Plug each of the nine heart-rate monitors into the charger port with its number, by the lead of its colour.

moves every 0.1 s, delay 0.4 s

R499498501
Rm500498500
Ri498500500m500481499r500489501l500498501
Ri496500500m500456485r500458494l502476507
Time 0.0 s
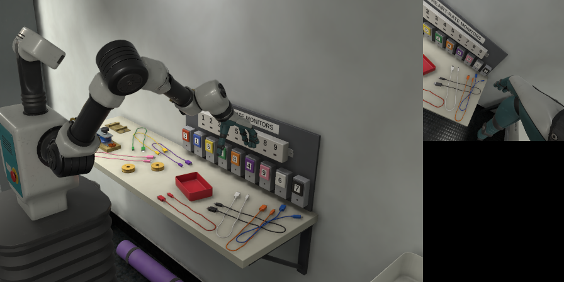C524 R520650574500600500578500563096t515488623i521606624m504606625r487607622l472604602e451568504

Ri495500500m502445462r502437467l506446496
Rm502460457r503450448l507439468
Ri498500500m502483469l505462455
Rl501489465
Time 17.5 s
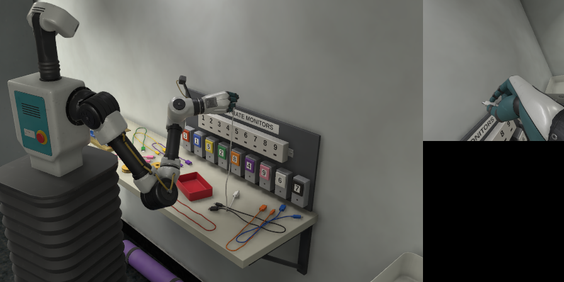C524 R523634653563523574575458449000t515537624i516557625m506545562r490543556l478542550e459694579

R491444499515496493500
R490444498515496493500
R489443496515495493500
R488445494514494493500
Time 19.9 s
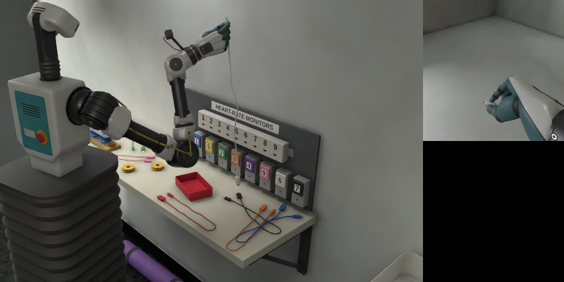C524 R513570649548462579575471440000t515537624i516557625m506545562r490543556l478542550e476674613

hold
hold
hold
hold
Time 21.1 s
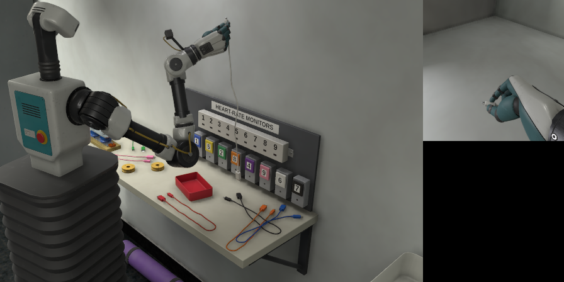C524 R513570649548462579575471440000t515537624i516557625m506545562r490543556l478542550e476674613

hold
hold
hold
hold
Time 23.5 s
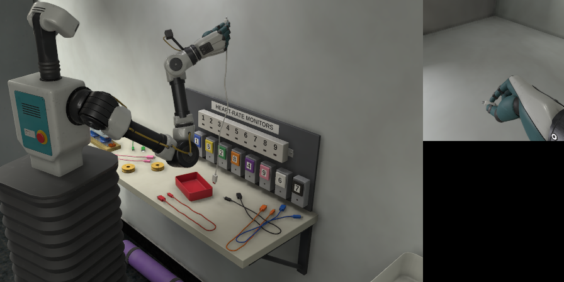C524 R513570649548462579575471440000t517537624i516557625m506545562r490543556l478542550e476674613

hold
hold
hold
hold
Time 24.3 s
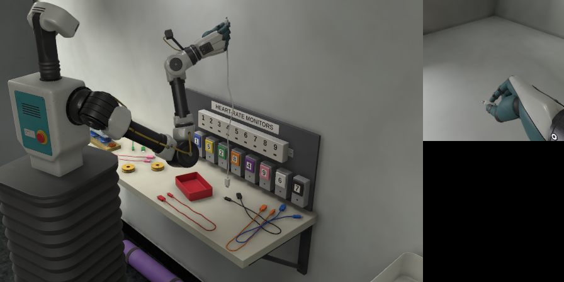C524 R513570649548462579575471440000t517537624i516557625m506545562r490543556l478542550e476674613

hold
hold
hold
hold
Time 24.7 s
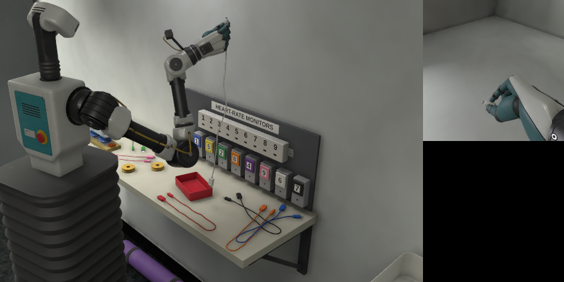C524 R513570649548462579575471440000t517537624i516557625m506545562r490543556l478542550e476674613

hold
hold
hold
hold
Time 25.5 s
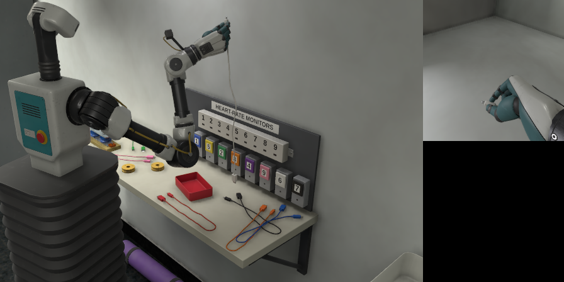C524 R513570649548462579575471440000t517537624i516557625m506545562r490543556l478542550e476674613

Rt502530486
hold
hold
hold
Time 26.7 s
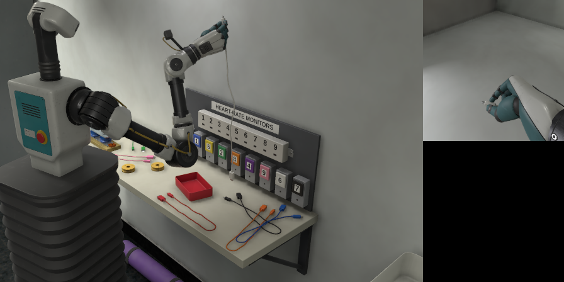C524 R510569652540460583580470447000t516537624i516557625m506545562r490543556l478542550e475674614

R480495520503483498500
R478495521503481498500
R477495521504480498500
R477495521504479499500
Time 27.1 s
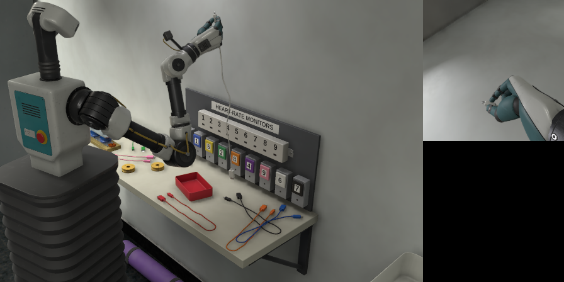C524 R504567659522456587587469463000t516537624i516557625m506545562r490543556l478542550e473675617

R478497519504480500500
R478497518504480500500
R477498517503480501500
R477498516503479501500
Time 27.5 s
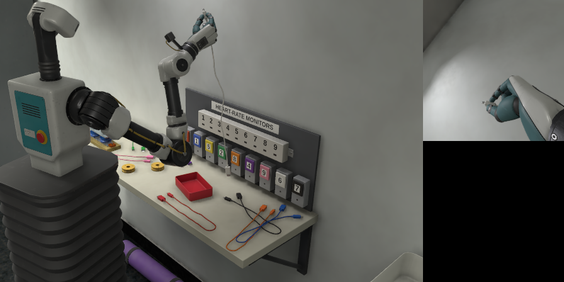C524 R495565668497452587593468485000t516537624i516557625m506545562r490543556l478542550e470676621

R477498515504480502500
R477499514504480502500
R477499514504480503500
R477500513503480503500
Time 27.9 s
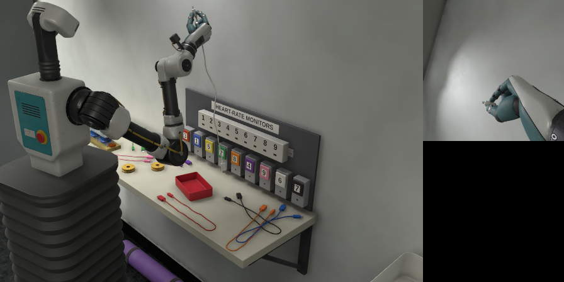C524 R486565675474447581595469510000t516537624i516557625m506545562r490543556l478542550e466678625

R477500512503480503500
R476501511502480503500
R476501511502480504500
R475502510502480504500
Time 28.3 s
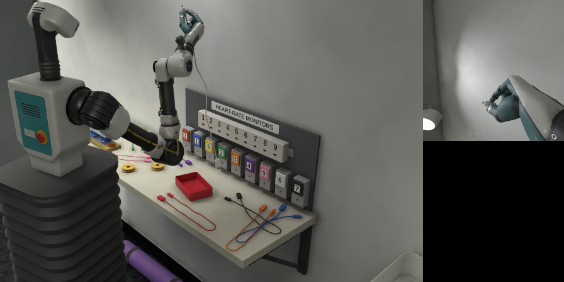C524 R477565680455441567589471534000t516537624i516557625m506545562r490543556l478542550e462679628

R475502509502480504500
R474503509501479504500
R475503508501480504500
R475505507500480504500
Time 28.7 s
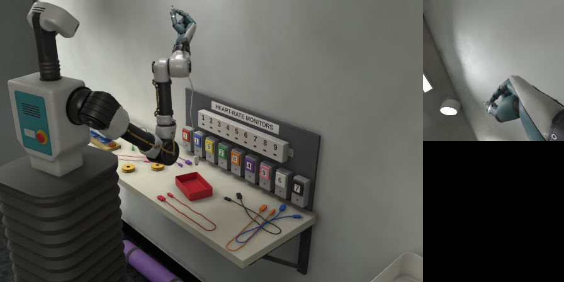C524 R468565684442436551578474557000t516537624i516557625m506545562r490543556l478542550e457680631

R473506506500480504500
R472506505500480504500
R472507504500480503500
R473509504499480503500
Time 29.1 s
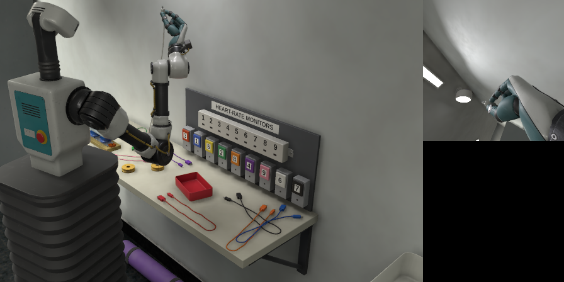C524 R458567687435431531561477576000t516537624i516557625m506545562r490543556l478542550e452682634

R473511503498479503500
R474515502498480503500
R478519502498482504500
R487524503496487505500
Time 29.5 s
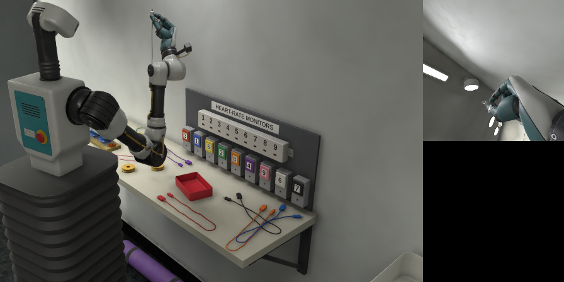C524 R448570689432427513539480590000t516537624i516557625m506545562r490543556l478542550e446684636

R496524504495493505500
R500516503
hold
R499499500500500500500
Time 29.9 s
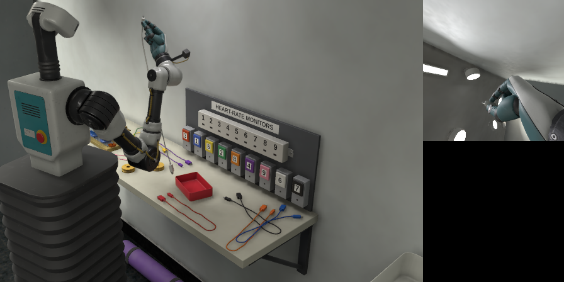C524 R439577690436423497515484598000t516537624i516557625m506545562r490543556l478542550e440688634

hold
hold
hold
hold
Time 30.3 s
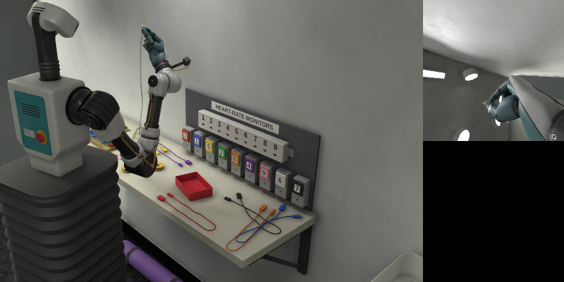C524 R439583691439421498512488599000t516537624i516557625m506545562r490543556l478542550e437692630

R497498498
hold
hold
R497499500
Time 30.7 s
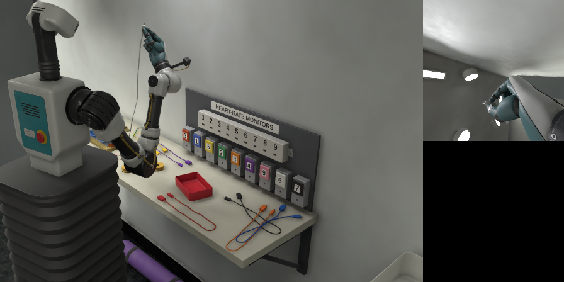C524 R440583691439421498511488599000t516537624i516557625m506545562r490543556l478542550e437691630

hold
hold
hold
hold
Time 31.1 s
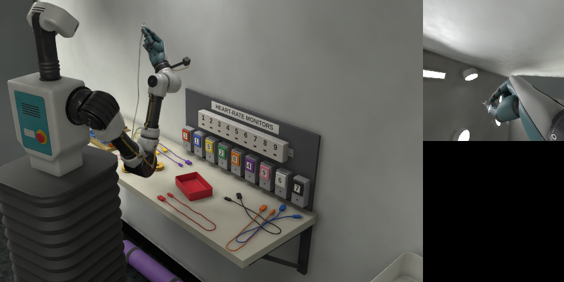C524 R439582690439421498512488599000t516537624i516557625m506545562r490543556l478542550e437692630

hold
hold
hold
hold
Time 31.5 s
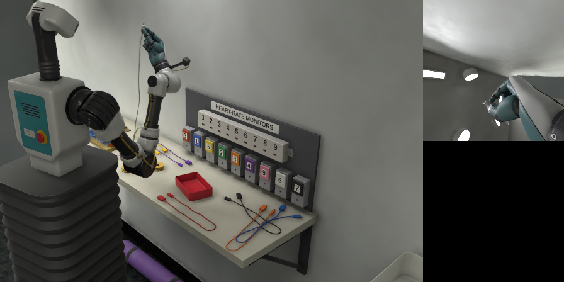C524 R439583690439421498512488599000t516537624i516557625m506545562r490543556l478542550e436692630

hold
hold
hold
hold
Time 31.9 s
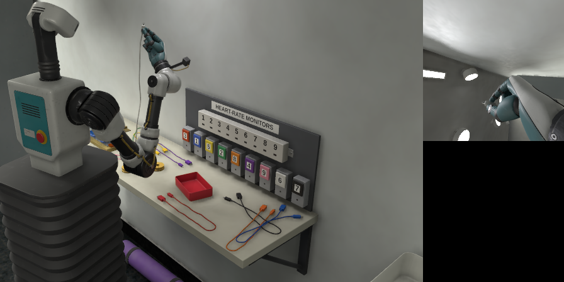C524 R439583690439421498512488599000t516537624i516557625m506545562r490543556l478542550e436692630

Rt502530486i506469483
hold
hold
hold
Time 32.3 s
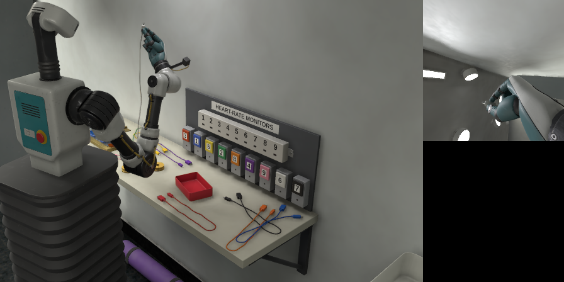C524 R439583690439421498512488599000t516537624i516557625m506545562r490543556l478542550e436692630

hold
hold
hold
Rt508530486
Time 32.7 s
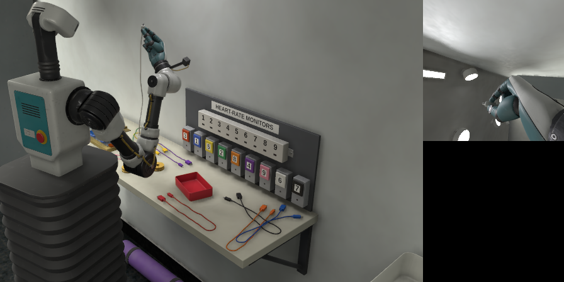C524 R439583690439421498512488599000t513537624i516557625m506545562r490543556l478542550e436692630

hold
Rt512522491i503480490
Rt508512496i501494498
Rt508510496i500496498
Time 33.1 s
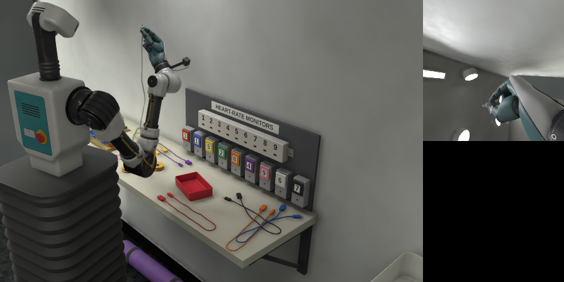C524 R439583690439421498512488599000t509538623i517555624m506545562r490543556l478542550e436692630

Rt506493505i497511506m500498512r500497510l501497509
Rt507494505i498509506
hold
Rt508501500i500501500
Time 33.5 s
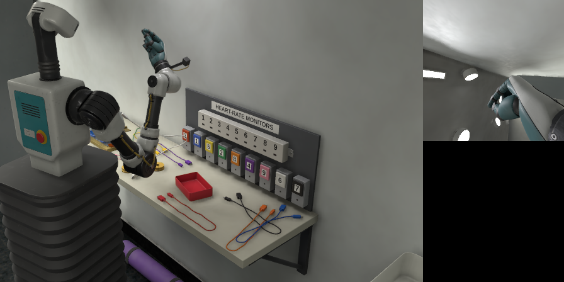C524 R439583690439421498512488599000t509549620i519543620m506545562r490543556l478542550e436692630

Rt508501500i500502500m500500498r500500498l500501498
Rm500500497r500500497
R498502500500502498500t507498501i500505502r500500498
R497508502500504496500t506490502i499512503m500500501r500500501l501500501
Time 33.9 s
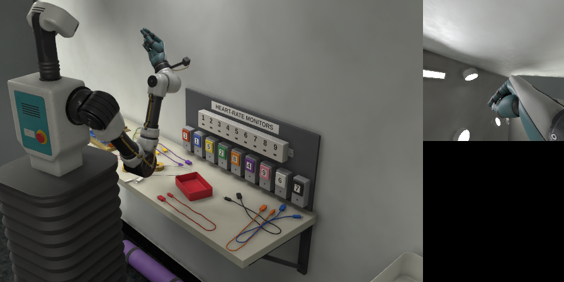C524 R439583690439421498512488599000t507547622i518546624m506543574r490540565l479539559e436692630

R497516504499508493500t505482502i499519503m500500502r500500502l500500502
R498523505498510491500t504480502i499522503m500500503r500500502
R499528506497512490500t504485502i498515502r500500502
R501533508496513488500t502494500
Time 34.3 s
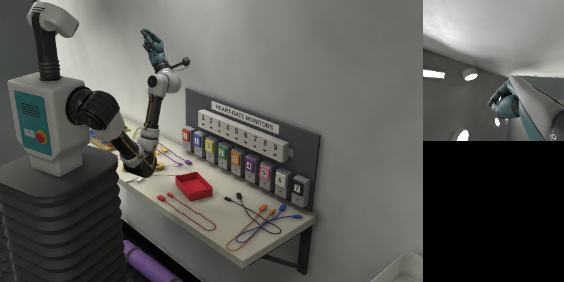C524 R439583690438422499513488598000t508547622i518546623m506543571r490540563l479539557e437692630

R502535510496514486500t502498500i499501500
R503536511495514485500
R503536511495512485500
R503536511494511484500i499500500
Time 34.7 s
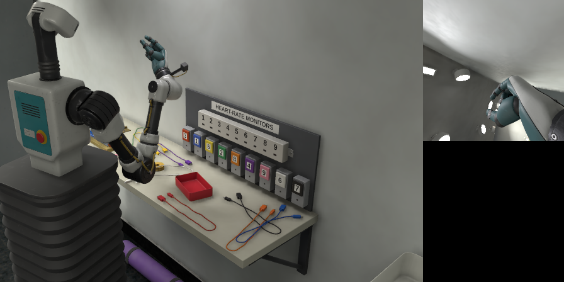C524 R439594693430430510525489596013t513527624i517567626m506543574r490540566l478539559e436695625

R503536510494510483500
R503535510493509482500
R504537512493507482500
R504537513493506482500t501501501
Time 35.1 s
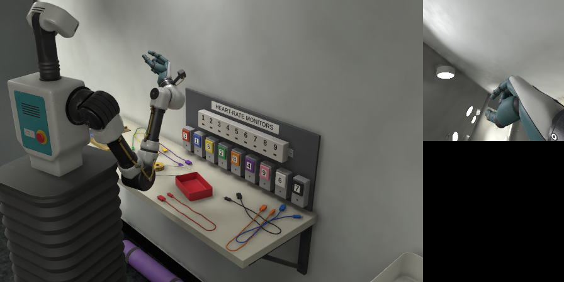C524 R440610698420447528540488591014t514526624i516567626m506543574r490540566l478539559e436699617

R504539513492505482500
R505541514492504481500
R505545515491502481500
R506547517491500482500
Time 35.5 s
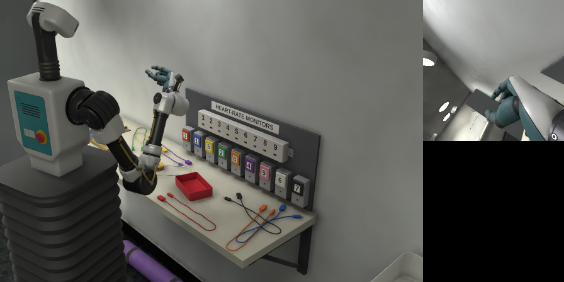C524 R442626703414470542547486587014t514526624i515567626m506543574r490540566l478539559e438700612

R506550518490499483500
R506550518490499484500
R506552519490498484500
R506551519491497486500
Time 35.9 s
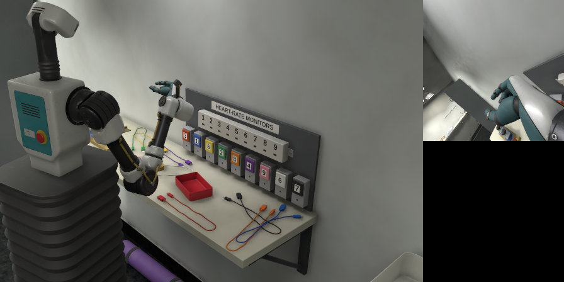C524 R445645709412498548547484587013t515527625i515567626m506543574r490540566l478539559e440700611

R506552519491496487500
R506552519490496488500
R506552519490496488500
R506553519490496488500
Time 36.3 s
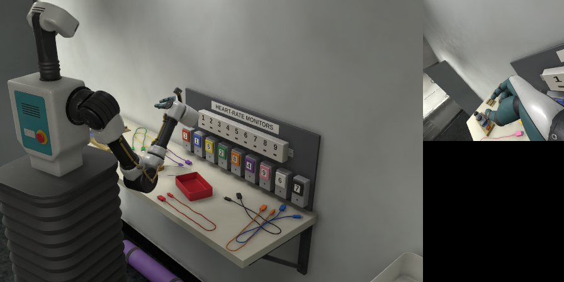C524 R448667716413523544542486590013t515527625i515567626m506543574r490540566l478539559e439699614

R505552519491497489500
R504551518491497490500
R503545516493498491500
R502535512494499493500
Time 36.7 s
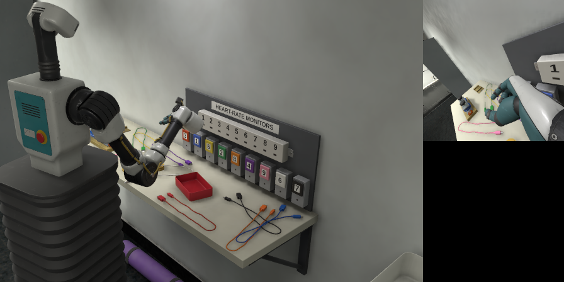C524 R451689724416542534534492594013t515527625i515567626m506543574r490540566l478539559e438696621

R501522507496500495500
R499509503
hold
hold
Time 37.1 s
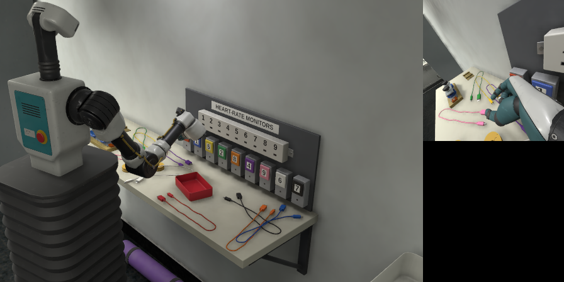C524 R453710731421556525530499596013t515527625i515567626m506543574r490540566l478539559e438692629

hold
hold
hold
R500498500
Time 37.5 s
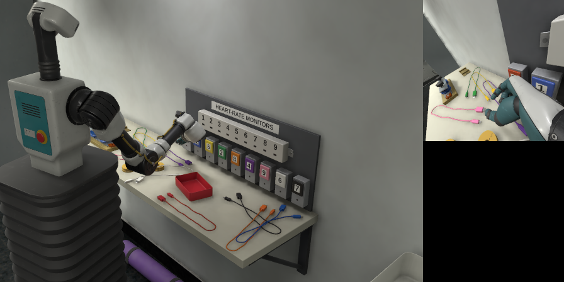C524 R454714732423559524530501596013t515527625i515567626m506543574r490540566l478539559e438690632

hold
R500498500
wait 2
B498499504
B493496515
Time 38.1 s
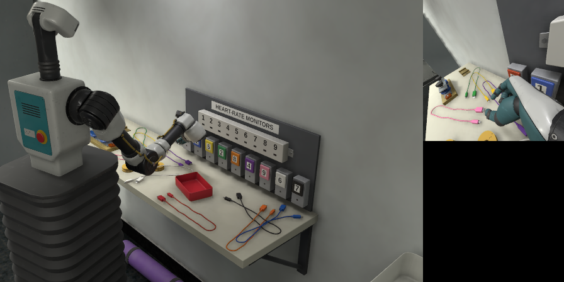C524 R454714732423559524530501595013t515527625i515567626m506543574r490540566l478539559e438690632

B486492530
B480487546
B474483559
B469480568
B466478573
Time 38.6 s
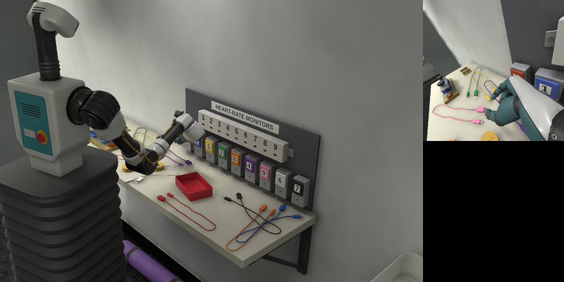C524 R451714733422559521527501596013t515527625i515567626m506543574r490540566l478539559e438690632

B467478574
B468479572
B472482565
B476485554
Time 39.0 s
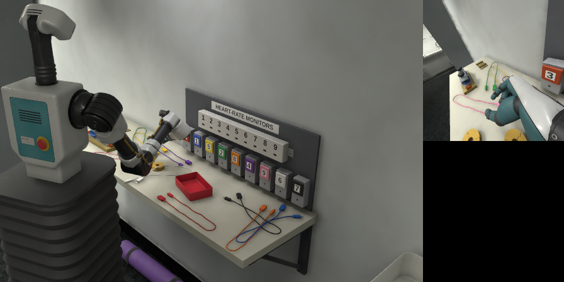C524 R432714731420559510513501599013t515527625i515567626m506543574r490540566l478539559e434690629

B482488541
B490493523
hold
hold
